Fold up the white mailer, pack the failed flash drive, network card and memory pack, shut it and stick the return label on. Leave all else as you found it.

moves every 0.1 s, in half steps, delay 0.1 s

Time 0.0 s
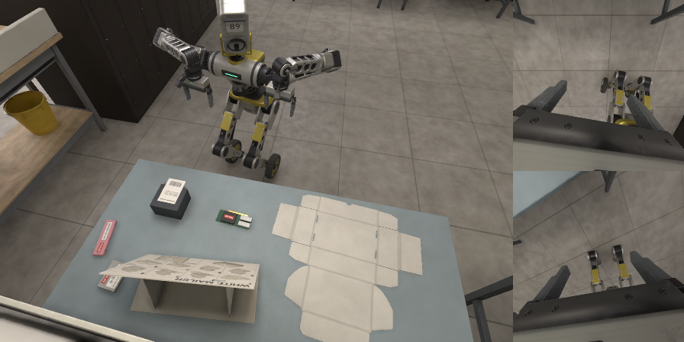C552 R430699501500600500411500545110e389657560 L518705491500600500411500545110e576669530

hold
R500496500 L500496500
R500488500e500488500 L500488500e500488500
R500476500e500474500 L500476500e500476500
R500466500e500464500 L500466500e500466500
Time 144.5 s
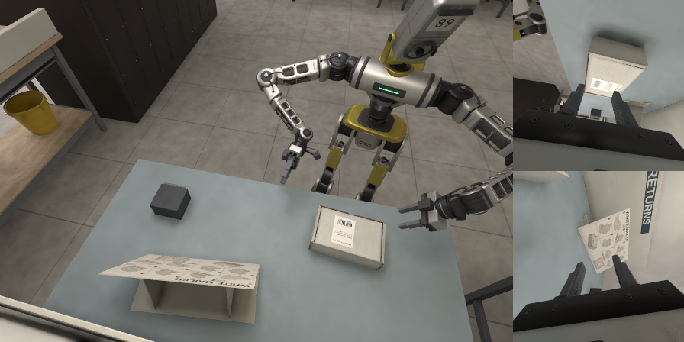C552 R518715403455519413498402479050e505675506 L612709358445582518468500405050e704668385

hold
hold
hold
hold
hold
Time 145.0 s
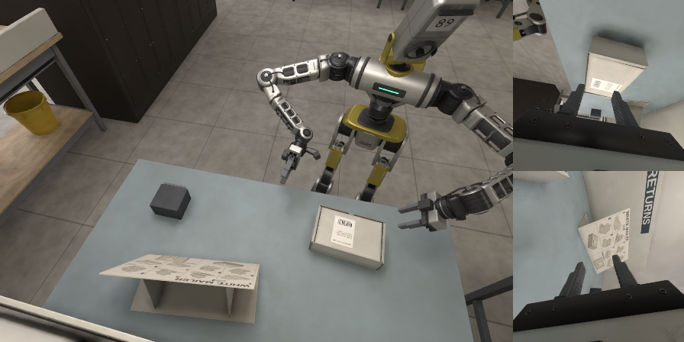C552 R518715403455519413498402479050e505675506 L612709358445582518468500405050e704668385

done
